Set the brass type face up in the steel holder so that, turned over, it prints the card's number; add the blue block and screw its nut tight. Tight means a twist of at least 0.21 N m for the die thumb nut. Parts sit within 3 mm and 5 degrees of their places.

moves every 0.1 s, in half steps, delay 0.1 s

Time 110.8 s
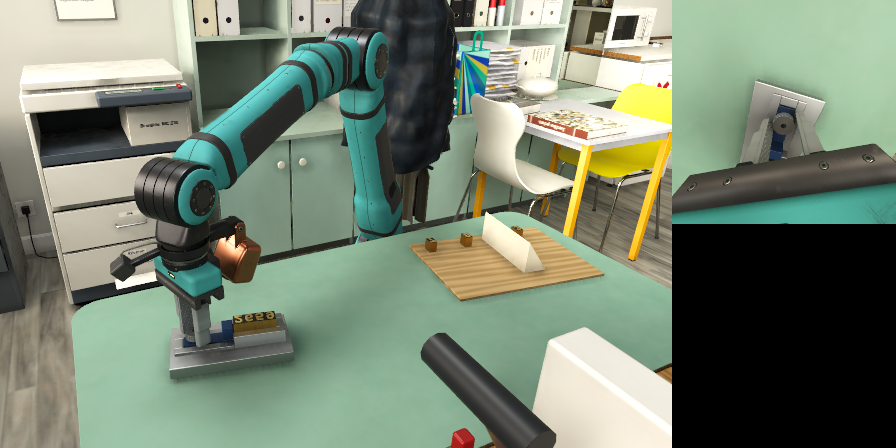C525 R451626407500600500428500569027

R500496500500582500500
R499496502500612500500
R499496502500626500500
R499496502500630500500
R500496503500630500500
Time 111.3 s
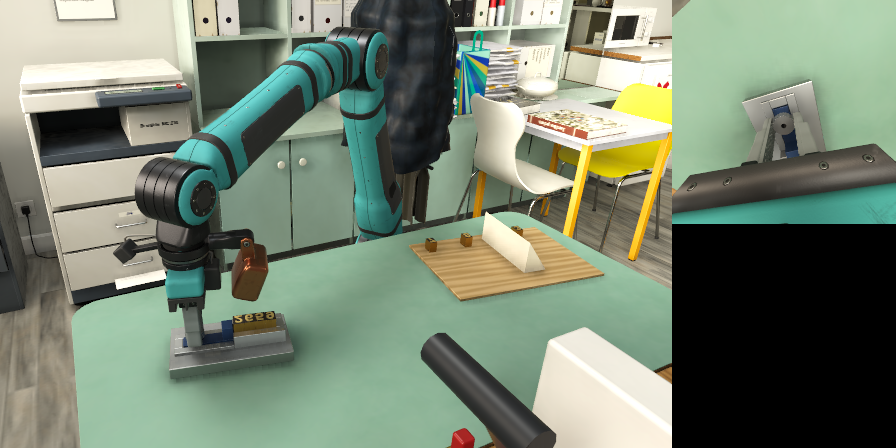C525 R451626407500600500493500600027

R500496503500630500500
R500496503500630500500
R500496503500630500500
R500496503500630500500
R499496504500630500500
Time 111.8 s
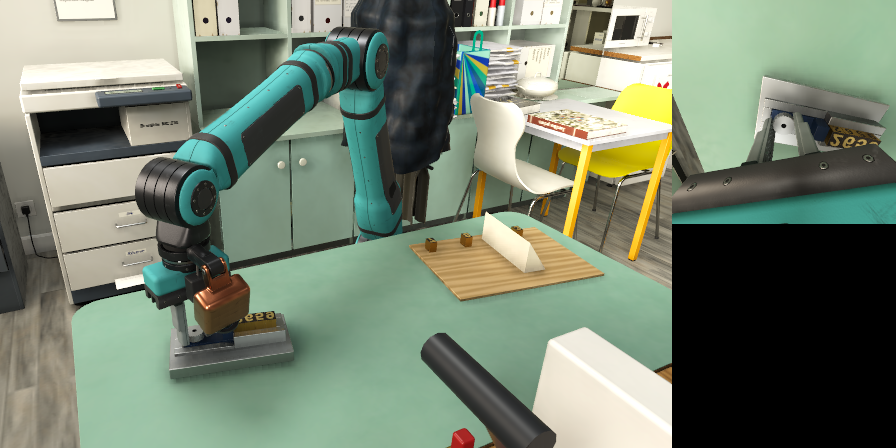C525 R451626407500600500583500556026

R499496504500630500500
R499496504500630500500
R502496504500630500500
R502498504500630500500
R502498504500630500500
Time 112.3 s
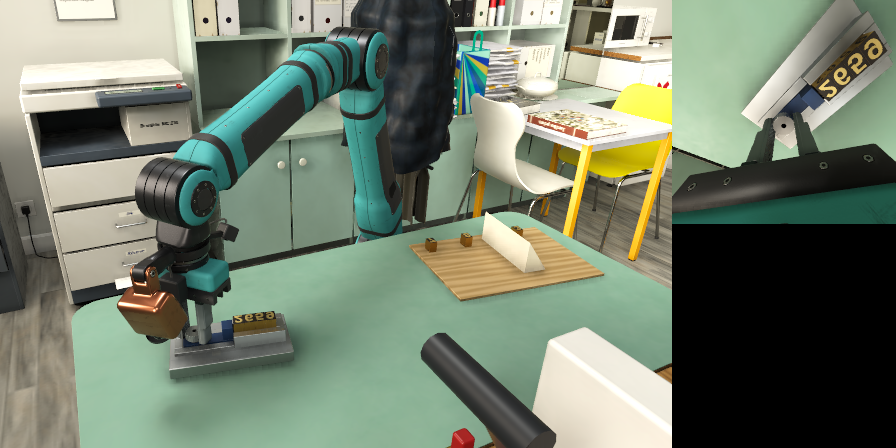C525 R450626407500600500590500456026

R502498504500630500500
R502498504500630500500
R502498504500630500500
R502498504500628500500
R502498504500628500500
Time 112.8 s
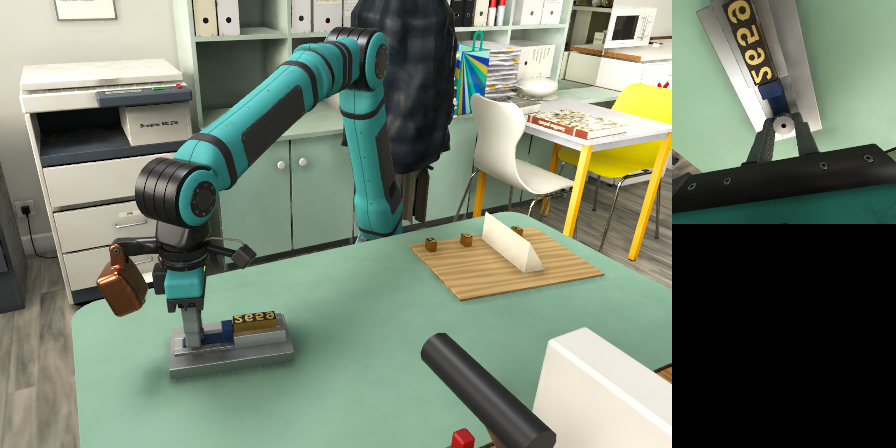C525 R450626407500600500506500400026

R503498502500630500500
R503498502500630500500
R503498502500630500500
R502498501500626500500
R502498501500610500500
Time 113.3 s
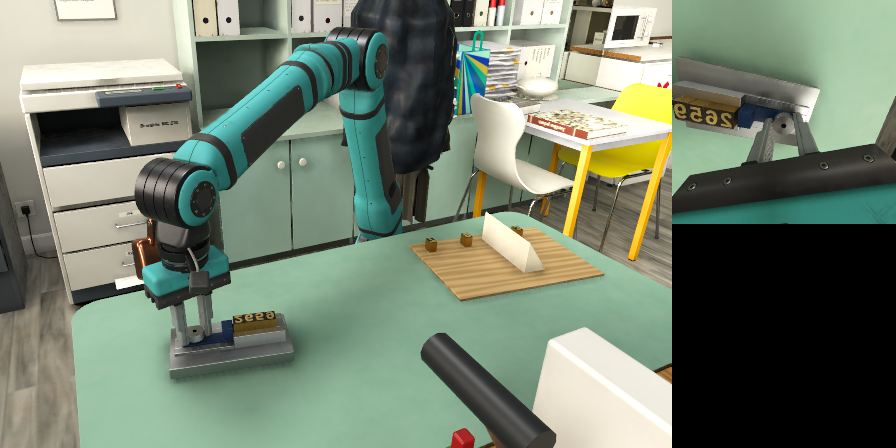C525 R450626407500600501417500444026

R502498501500586500500
R502498501500552500500
hold
hold
hold
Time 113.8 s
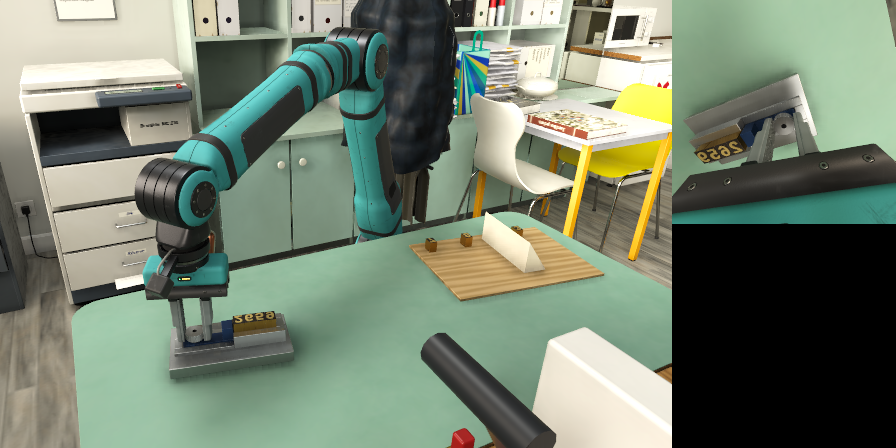C525 R451626407500600501401500490027

R502498501498510499500
R502498501498516499500
R502498501500520500500
R500498503500520500500
hold
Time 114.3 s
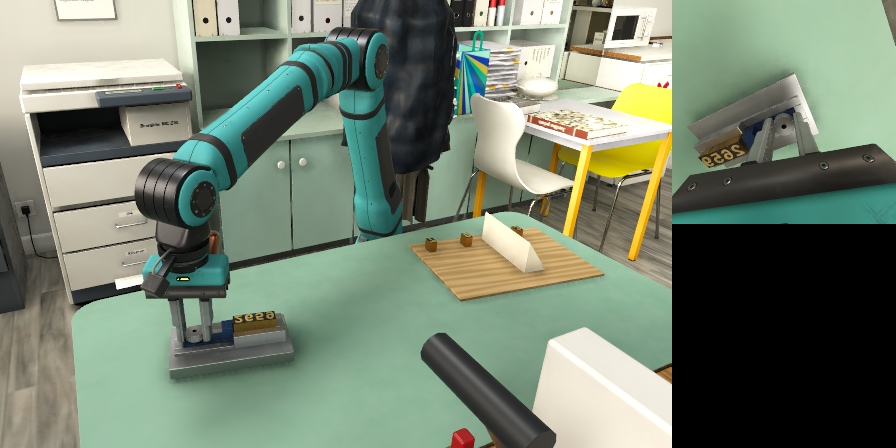C525 R451626407500600500400500498027

hold
R502498504500504500500
hold
hold
R502496504500502500518
